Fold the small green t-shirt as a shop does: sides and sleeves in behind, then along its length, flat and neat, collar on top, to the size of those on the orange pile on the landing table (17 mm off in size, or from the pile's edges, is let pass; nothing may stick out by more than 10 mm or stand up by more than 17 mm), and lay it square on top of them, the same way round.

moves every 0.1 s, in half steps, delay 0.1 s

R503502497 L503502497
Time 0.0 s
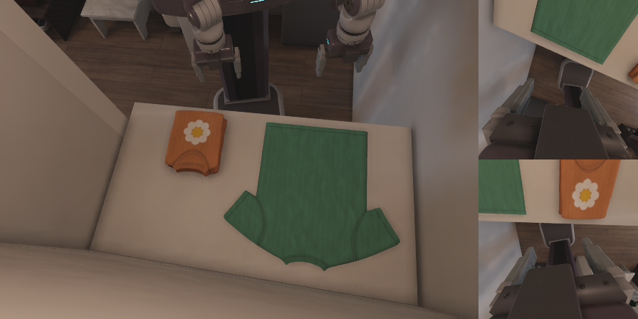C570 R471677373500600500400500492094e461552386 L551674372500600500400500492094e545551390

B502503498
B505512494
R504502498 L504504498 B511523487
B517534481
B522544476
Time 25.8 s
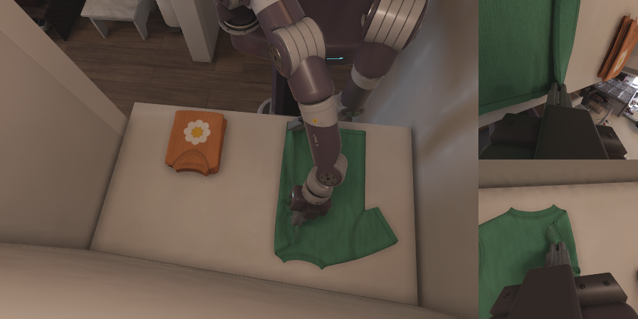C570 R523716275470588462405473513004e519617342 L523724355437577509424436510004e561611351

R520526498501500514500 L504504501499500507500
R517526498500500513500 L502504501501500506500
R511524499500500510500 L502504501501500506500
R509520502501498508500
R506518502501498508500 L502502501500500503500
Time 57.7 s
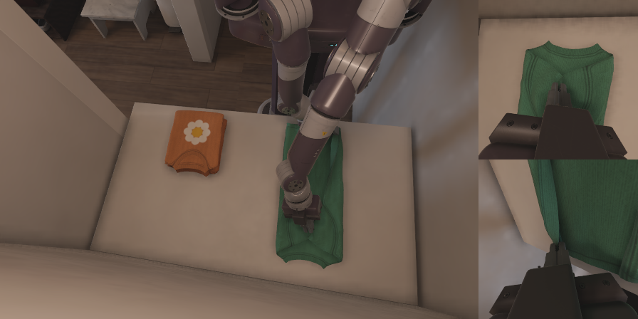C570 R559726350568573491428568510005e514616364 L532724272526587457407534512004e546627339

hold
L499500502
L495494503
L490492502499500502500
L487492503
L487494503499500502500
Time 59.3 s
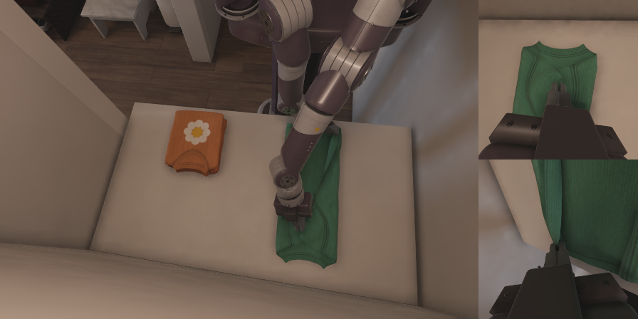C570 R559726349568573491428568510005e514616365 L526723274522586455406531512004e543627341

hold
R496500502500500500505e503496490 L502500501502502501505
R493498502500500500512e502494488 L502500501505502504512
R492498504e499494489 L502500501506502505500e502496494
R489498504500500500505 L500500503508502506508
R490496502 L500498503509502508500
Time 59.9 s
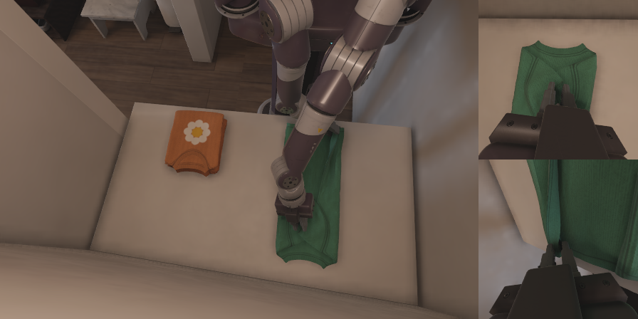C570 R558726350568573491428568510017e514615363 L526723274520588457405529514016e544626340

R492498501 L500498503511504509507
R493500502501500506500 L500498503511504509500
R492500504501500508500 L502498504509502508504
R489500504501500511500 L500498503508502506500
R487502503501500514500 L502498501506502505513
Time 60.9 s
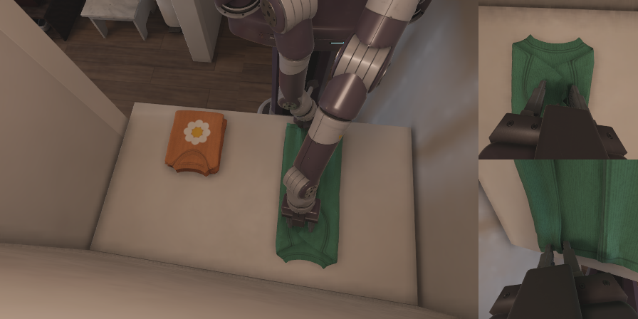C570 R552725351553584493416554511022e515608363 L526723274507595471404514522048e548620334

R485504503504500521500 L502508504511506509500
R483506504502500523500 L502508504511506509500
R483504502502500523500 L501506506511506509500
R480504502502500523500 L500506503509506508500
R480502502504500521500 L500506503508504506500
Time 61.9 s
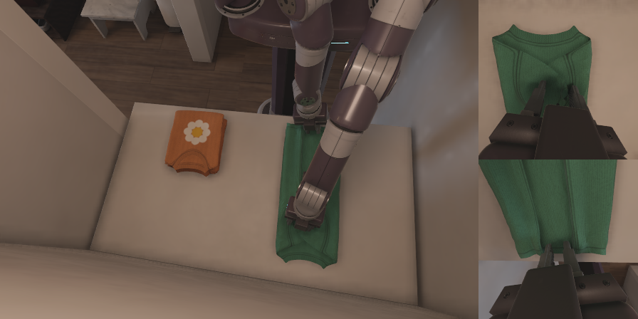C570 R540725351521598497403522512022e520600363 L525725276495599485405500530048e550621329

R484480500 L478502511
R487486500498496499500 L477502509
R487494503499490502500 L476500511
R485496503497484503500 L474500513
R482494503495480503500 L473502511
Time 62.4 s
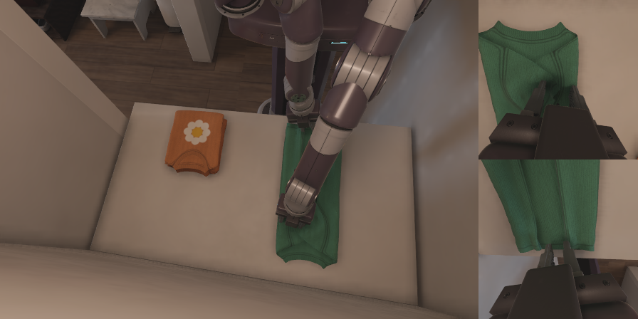C570 R537721351524597497403524509022e517597363 L519725279495599485405500530048e547621331

R479494504495480503500 L473502511
R476494504496478505500 L473500511
R475492503496476505500 L473500511
R475492503496476505500 L476500511
R476494504496476505500 L480498512
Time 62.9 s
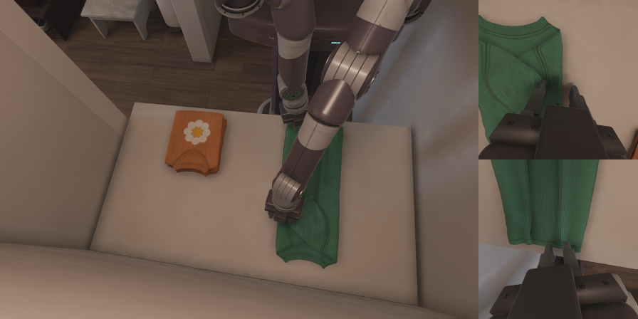C570 R531718352521598498403521488022e513594364 L512726281495599485405500530048e543622333

R476494504495476503500 L484494510
R479492501495478503500 L487488510
R480494502496480505500 L490484510
R485496503496484505500 L492484509
R487498503497488503500 L495488506
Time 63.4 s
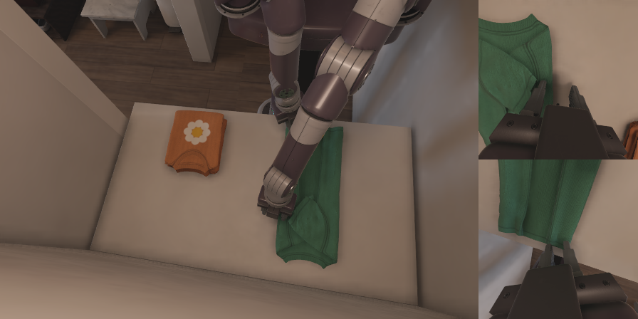C570 R525716352518598498407517467022e509591364 L507723284495599484405500530048e540620334

R492500504499492502500 L496492505
hold
hold
hold
hold
hold
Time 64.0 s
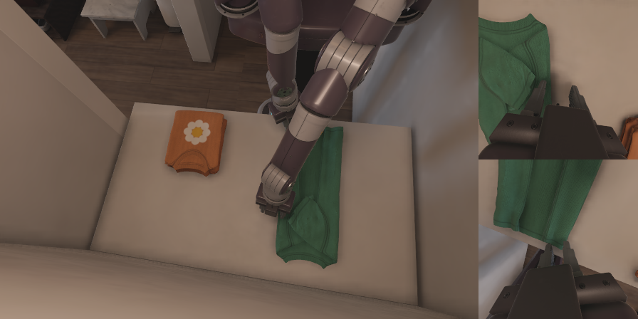C570 R523716352517599498409515461022e507591365 L507721285495599485405500530048e540618335

R502500501
R503500500
hold
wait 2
R499502502499496502500 L513496506501506498500
R499502502500492503503 L526490509503510500497
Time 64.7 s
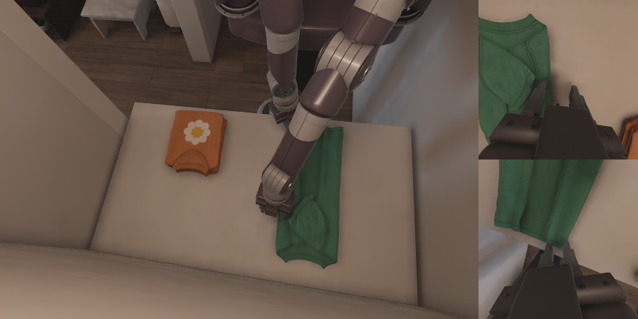C570 R523716352517599498409515460022e508591365 L507721285495599485405500532048e540617335

R499502502500488503500 L535486514503514500500
R499502502499486504500 L540482515504516498500
R499502502499486504500 L543482517504518498500
R500502503499484504504 L546482520504520498497
R499504502499482504500 L551484523504522495500
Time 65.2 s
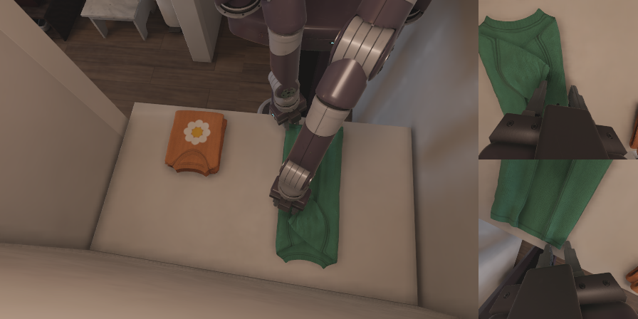C570 R523716352513599500415511449029e510590363 L518716289494599489411500546042e546608335

R499504502498482506500 L551484526505522497500
R499502502498482506500 L553490530505524497500
R500504503498480506504 L555494534505526497500
R500506503499478507500 L558498537504528495500
R500504500499478507503 L561502539504530495500
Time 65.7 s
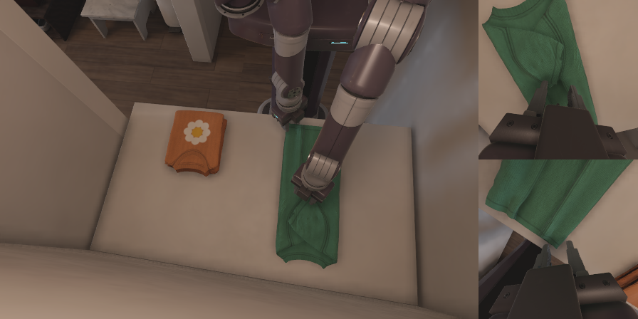C570 R522716353509600500424507435033e512591363 L531713296494600493423500564042e552601336

R499504502499478507500 L563502543504530495500
R499506502498478506500 L564502548504530495500
R499506502498478506500 L563502552502530494500
R500506503498478506504 L561502555502532494500
R500506503499476504500 L557502557504532495500
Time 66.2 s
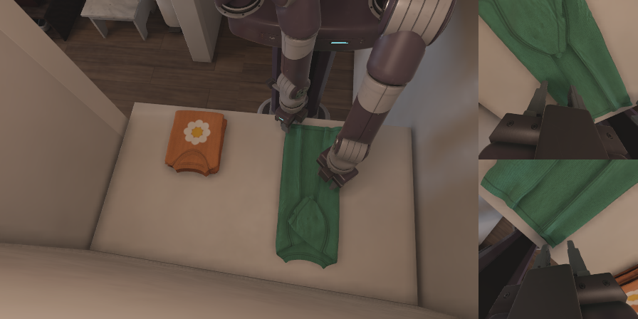C570 R522717353503600500439502421040e515591361 L548713308497600497444501583042e561594338

R500508503499476504500 L551502557504530495500
R500508500500478503500 L540502559504530495500
R502508501499478502500 L530502558504530495500
R502510501500478500500 L523504557501530496500
R503512500500478500500 L516508557500530497500
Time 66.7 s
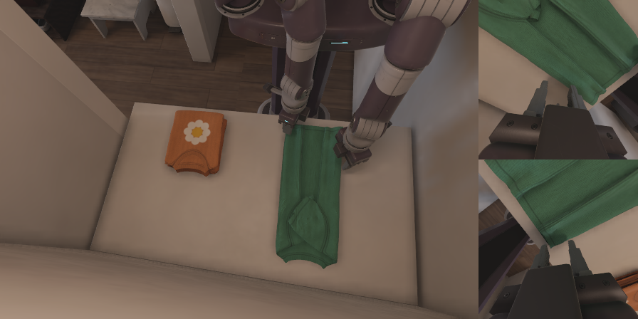C570 R523719353500600500459500409040e518593360 L560713325500600500473500596042e566589344

R503512500500478500500 L511514556500530500500e502502517
R504512501500480500500 L511518553500528500500e501508514
R503512503500482500500 L511520550500526500500e500512510
R502510501500484500500 L509522549501524498500e497514500
R503510500500484500500 L507522545501522498500e494514492
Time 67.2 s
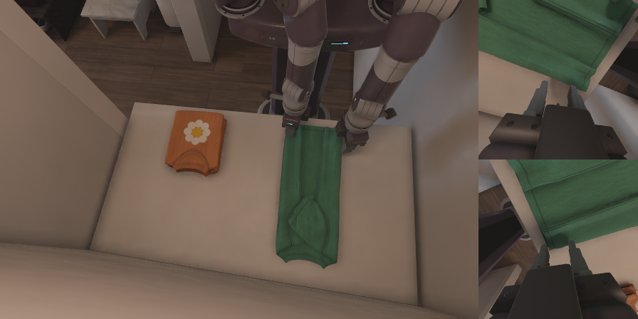C570 R523722353500600500475500403040e519596360 L563717337500600499496501600042e567591347

R503510500498486499500 L506520543500520500500e490514487
R502510501500488500500 L505518538500518500500e490514490
R503508500500490500500 L503516531500516500500
L503510518
hold
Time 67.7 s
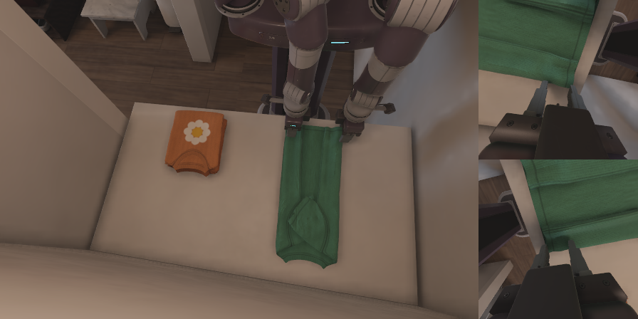C570 R524724353500600500486500401040e519598360 L565721347500600500513500599042e564595345

L500502503500500500500
hold
hold
R500504500500498500500 L497504500
R498506499 L496508499
R498506499 L493512499
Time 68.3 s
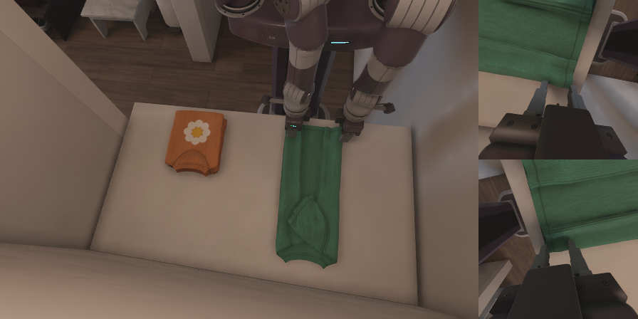C570 R524724353500600500487500401040e519598360 L564722347500600500513500599042e564595345

R498506499 L490514500
R498508499 L489514501
R498510499498500499500 L487514500
R500510500 L487512500500500500497
R503508500 L486512501500500500496
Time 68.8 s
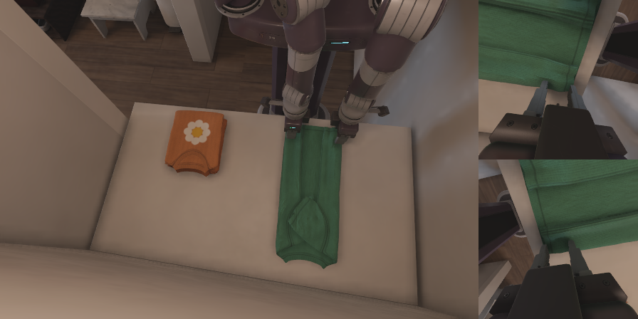C570 R524726352500600500487500401040e519600359 L562725347500600500513500599042e561598345

R504508501 L487510500500500500490
R506508499 L489510501
L490510502500500500510
R503506500 L492508501
hold
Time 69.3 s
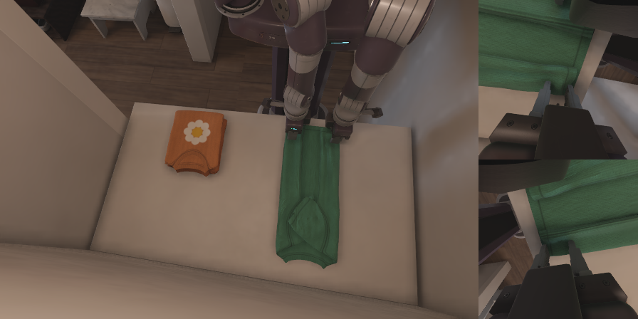C570 R525728352500600500487500401040e520602359 L558728347501600500513500599040e558601345

L499504502
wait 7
L500502500
hold
hold
hold
L500504500
R500504500
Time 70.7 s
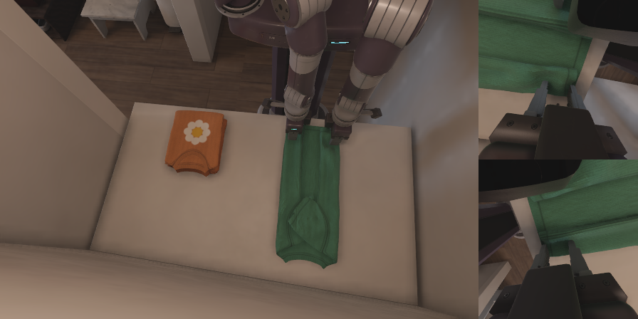C570 R525728352500600500487500401040e520602359 L558728347500600500513500599040e558601345

R500506500 L500504500
R499506502
R500506503 L499506502
R502506501
R500506500
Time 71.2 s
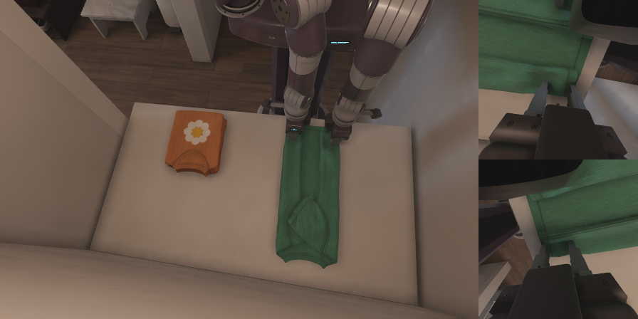C570 R525729352500600500487500401040e520603360 L558728347500600500513500599040e558602345

hold
R499504502 L502504501
hold
L500504500
L500504500
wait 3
R499506502 L500506500
hold
R499506502
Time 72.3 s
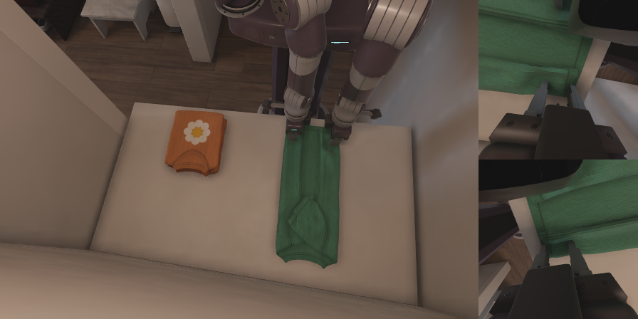C570 R525729352501600500487500401040e520603360 L558729347500600500513500599040e558602345

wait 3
R500508500 L500506500
hold
R499506502
R500506500
R498506499
R498506496499500502493 L500506497500500500493
R499506494 L499506494
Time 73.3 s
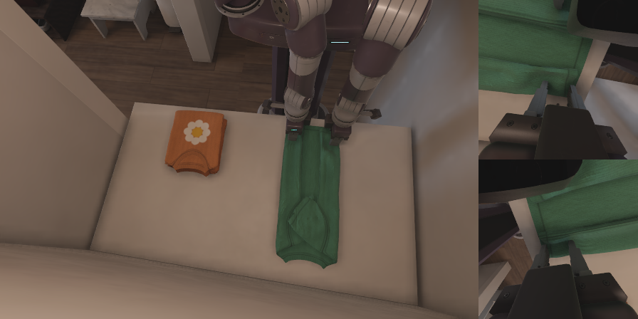C570 R525729352500600500487500401040e520603359 L558729347500600500513500599038e558603345

R499506494500500500493 L499506494500500500495
R499506494 L499506494
R499506494500500500495 L499506494500500500495
R499506494 L499506494
R498506496500500500495 L499508494500500500494
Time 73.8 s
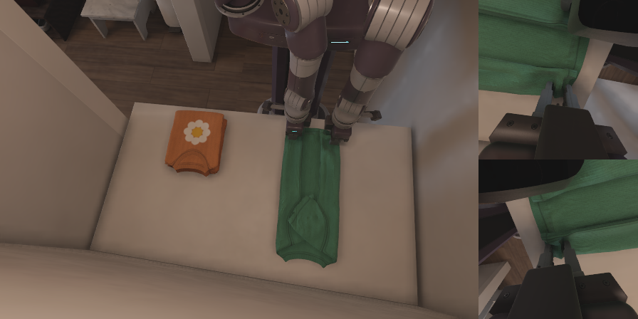C570 R525729350500600500487500401024e520603357 L558729346500600500513500599024e558602344

R498506493 L499506494
R498506493500500500494 L498506496500500500495
R499506494 L499508494
R498506496499500502495 L499506494500500500495
R499508494 L499506494
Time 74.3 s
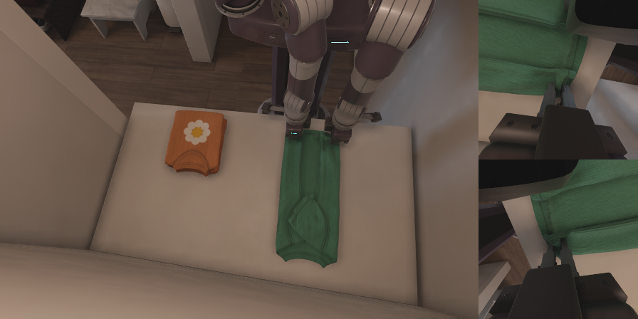C570 R525729349500600500487500401014e520603356 L558729345500600501513500599015e558602344

R499506494500500500497 L499506494498500499496
R498506493 L499508494
L499508494500500500500
L498506496
R500506497
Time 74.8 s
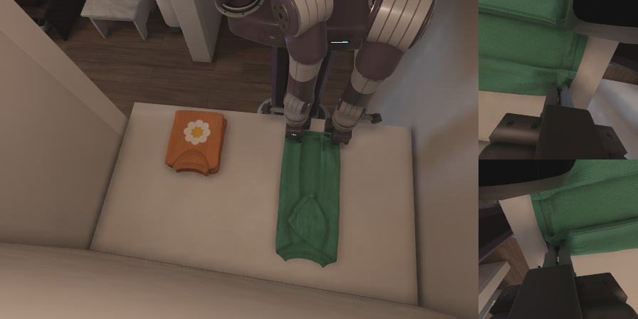C570 R524729348500600500487500401008e520603355 L558729344500600501513499599008e559602344

hold
R500508497 L500506497
hold
R500506497
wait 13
L498508499
R498508499
L500506497
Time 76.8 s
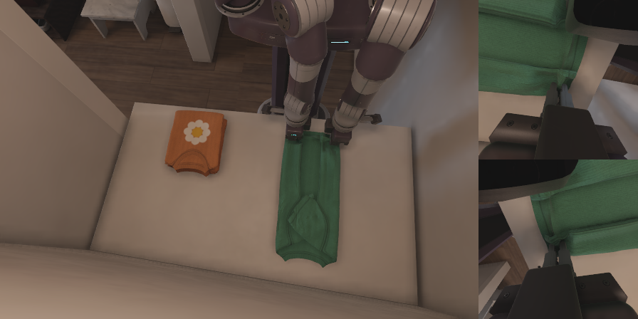C570 R525730348500600500487500401008e520603355 L558729343500600501513499599008e559602343

hold
R498506499
L498506499
hold
R500508500
hold
hold
R500506500
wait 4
R498508499
hold
R500506500
hold
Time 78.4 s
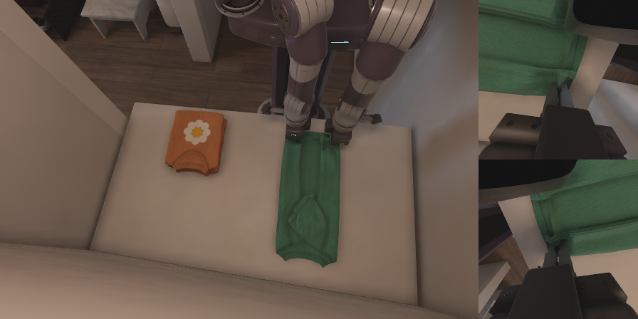C570 R525729348500600500487500401008e520603355 L558729343500600501513499599008e559602343

L498508499
hold
L500506497
hold
L498506499
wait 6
R498508499
hold
hold
R500506500
hold
hold
R499498502 L500500500
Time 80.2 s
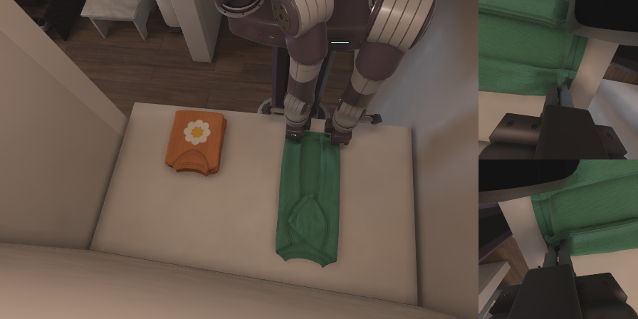C570 R525729348500600500487500401008e520603355 L558729343500600501513499599008e559602343

R499490502 L500490500
R500482503 L500482503
R502476504 L499476504
R499472507 L499472507
R499468507 L499470507498500499500
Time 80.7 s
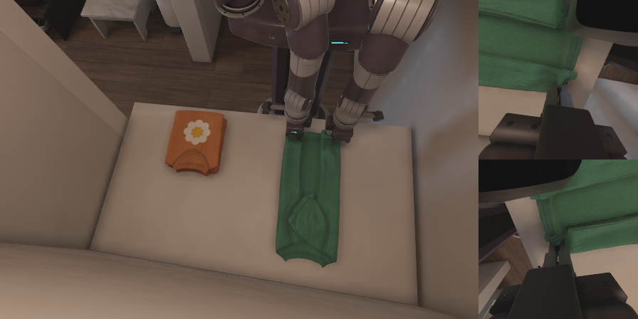C570 R525725348500600500487500401008e520599356 L558724344500600500513500599008e559598345

R501466508 L501468508
R501466508 L502466510
R501466511500500500500 L501464511
R501464514 L500464513
R500464516 L501464514
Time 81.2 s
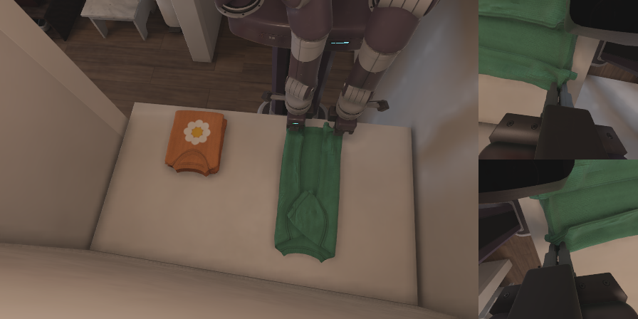C570 R525714351500600500487500401008e520587359 L558713346500600499513500599008e560587349

R500466516 L501464514
R503466515 L502466517
R502468517 L502468517
R502470517 L502470517
R502472517 L502472517
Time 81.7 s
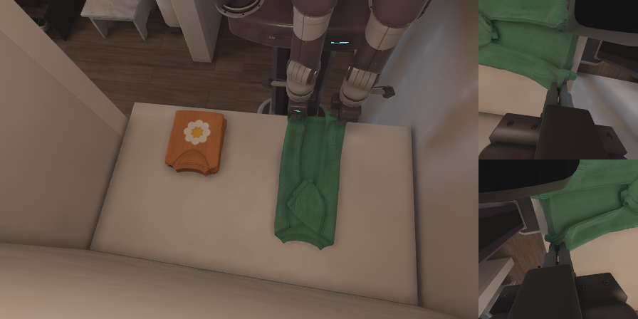C570 R525705355500600499487500401008e520579362 L559704350500600499513501599008e561579354

R502476517 L501474514
R501478514 L501478514
R503482513 L501482514
R501486511 L501486511
R499494507
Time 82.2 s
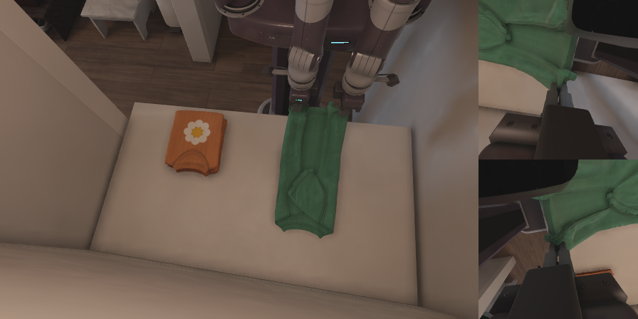C570 R526698358500600500487500401008e520572366 L559697354500600499513500599008e562571359

L499500502
hold
hold
hold
R499500494 L499500494
R497500487 L499500486
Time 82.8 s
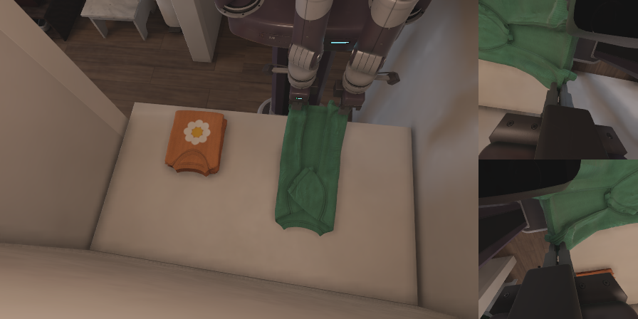C570 R526698359500600500487500401008e520571366 L559697354500600500513500599008e562571359

R497502482 L498502480
R498502477 L496502479
R496502476500502500500 L496502476
R496502476 L497502475
R496502473 L496502473499502502500
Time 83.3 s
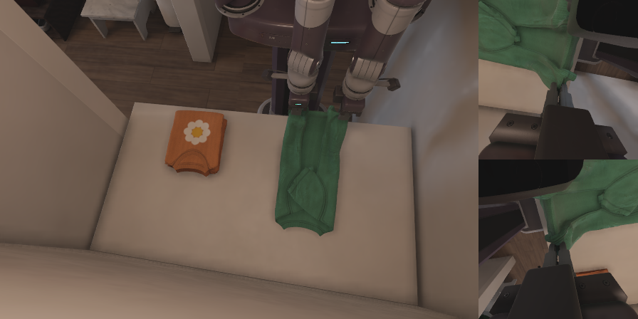C570 R525697354500600500487500401008e520571361 L559697349500600500513500599008e562571355

R494502472 L496502473
R494502472499502502500 L496502471500502500500
R496502471 L497502469e503504484
R495502465500502500500 L497502466
R497502466503502500500 L495502468503500500500
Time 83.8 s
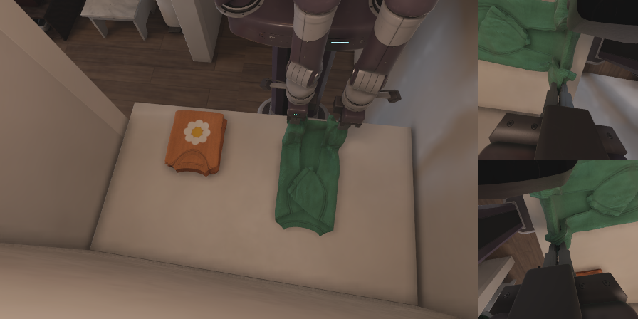C570 R524698346500600500486500401008e520571354 L557697341500600500515500599008e562571351

R497502469 L496502471
R497504475501500498500 L496502473
R497502475501502498500 L496502476501502498500
R496502471e485506490 L494504472e500510487
R495502462503502500500e481508495 L494506467503502500500e501512486
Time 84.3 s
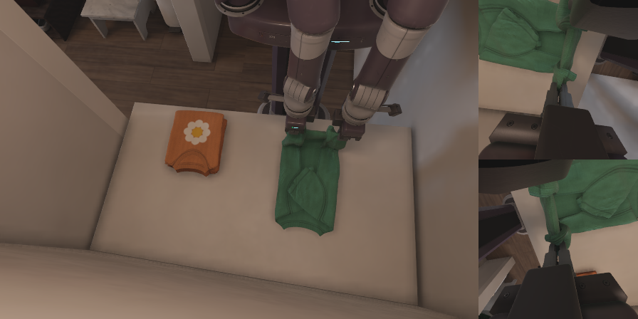C570 R523698339501600502484502401008e519572345 L556697333500600502515498599008e563573347

R493506461506500502500 L495506465
R488500451506500505500 L495504462503500500500
R486508455505502504500 L493510461504500498500
R490512461503502500500 L493510461504502498500
R494512464504500498500 L495512462504502501500
